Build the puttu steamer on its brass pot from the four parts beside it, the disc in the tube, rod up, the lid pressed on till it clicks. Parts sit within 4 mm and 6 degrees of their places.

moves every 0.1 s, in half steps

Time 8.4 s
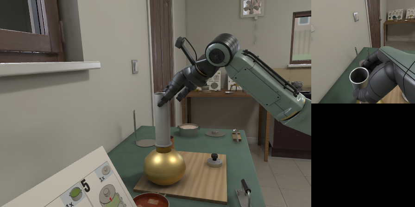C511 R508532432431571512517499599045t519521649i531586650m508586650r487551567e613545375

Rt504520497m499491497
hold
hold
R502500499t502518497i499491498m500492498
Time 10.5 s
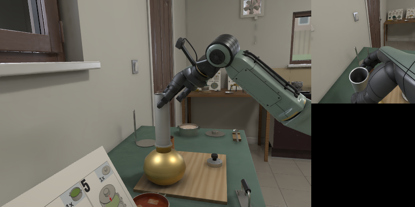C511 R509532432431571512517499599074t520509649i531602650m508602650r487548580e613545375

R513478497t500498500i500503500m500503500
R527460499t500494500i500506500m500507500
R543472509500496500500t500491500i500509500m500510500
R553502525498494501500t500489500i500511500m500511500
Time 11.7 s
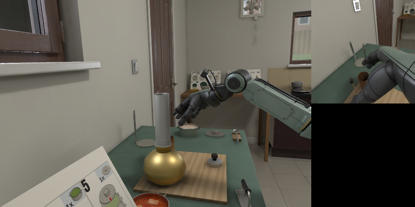C511 R525557461428569497496500600108t519492649i531619650m508620650r487548580e633553383

R505564580500490503500
R508564578501492502500
R508560568501494502500
R506554556501496502500
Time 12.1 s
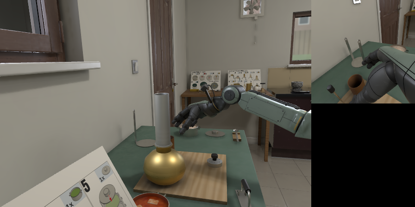C511 R526570477427568492489501599108t520492649i531619650m508620650r487549580e634551390

R502544542501498502500
R497534525
R496518511
R498508504
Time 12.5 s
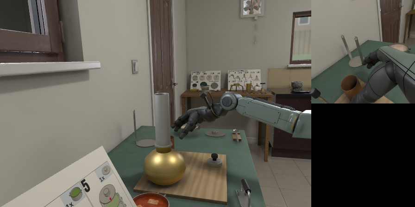C511 R526576481427568491488500599108t519492649i531619650m508620650r487549580e633549394

hold
R500500500500500500500
hold
hold
R480518498t500503500i500497500m500497500
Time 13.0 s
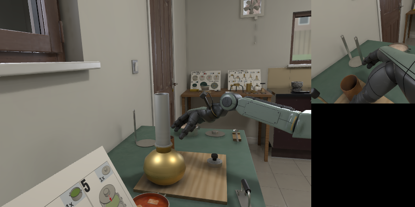C511 R526577482427567492489500599108t520493649i531619650m508620650r487549580e633549394

R461536495t500506500i500494500m500493500
R454542493t500509500i500491500m500490500
R456538496t500510500i500490500m500489500
R468530495t500510500i500489500m500490500
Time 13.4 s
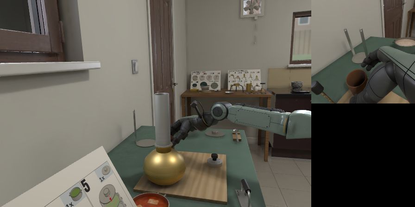C511 R516586481427568491488500599085t520503649i531608650m508608650r487549580e627546396

R479518496t500509500i500489500m500490500
R492508499t500509500i500489500m500489500
Rt500509500i500490500m500489500
R500500500t500508500i500490500m500489500
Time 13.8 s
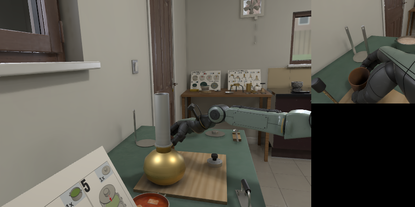C511 R514587480427568491489500599061t520514649i531594650m508594650r487549580e625545397

Rt500508500i500495500m500495500
Rt500498500i500499500m500499500
Rt500505499i500497499m500497499r500500499
Rt501513498i499493499m500493498r500500496
Rt501519497i499492498m500492497
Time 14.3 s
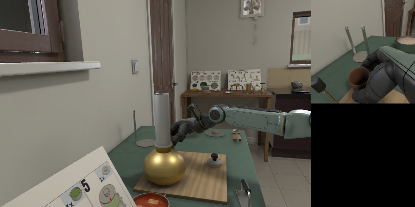C511 R514587480427568491489500599055t520517649i531590650m508591650r487549578e625545397

R500496500t501517498m500492498r500500496
R500474500t501520497i499489498m500489497r500500497
R502446499m500489498r500500497
R508424497i499489499r500501497
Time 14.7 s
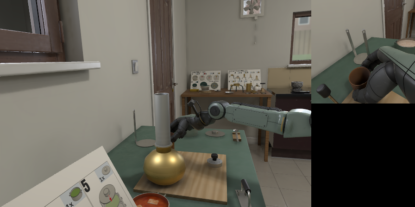C511 R514582480427568492489500599053t520518649i531590649m508590649r487549574e625545396

R512410493500502500500r500501497
R514402489500504500500
R512400486r500501497
R508400481500502500500
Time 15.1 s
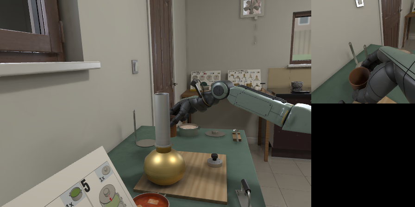C511 R517561478426567494491500600053t520518649i531590650m508590650r487550570e626546395

R507400477500504500500
R505400473499504498500t500520497r500501498
R501402469499504498500
R499404463500504500500
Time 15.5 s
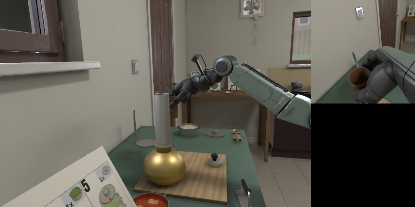C511 R518539472427568496495500600053t519518649i531590650m508590650r487551568e623544395

R495406458500504500500
R492408451500504500500
R487412444500504500500
R482422435499504498500
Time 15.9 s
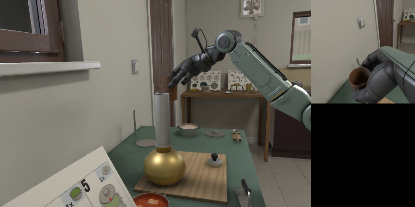C511 R517519462426567500499499600053t519518649i531590650m508590650r487551567e615541394

R481428428499504498500
R477440419
R473456414500502500500
R473476417500504500500
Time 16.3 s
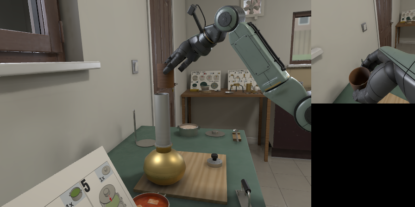C511 R512506445426567502502499600053t519518649i531590650m508590650r487551567e606537389

R476494425
R482510445t502520497
R490520467
R496516485
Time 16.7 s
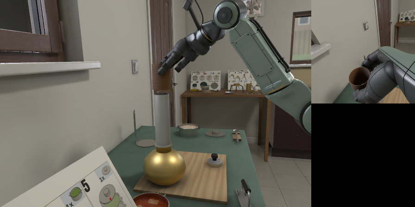C511 R508507432426568503503500600053t520517649i531590650m508590650r487551567e605538382

hold
R499500498
hold
hold
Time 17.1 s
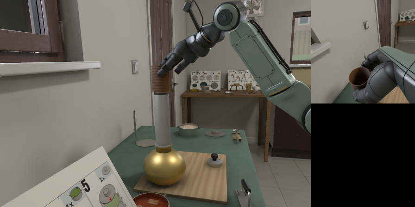C511 R508508432426568502503500600053t520517649i531590650m508590650r487551567e605538381

hold
R500506500499502498500
R498510501499502496500
R498510501
R500510500
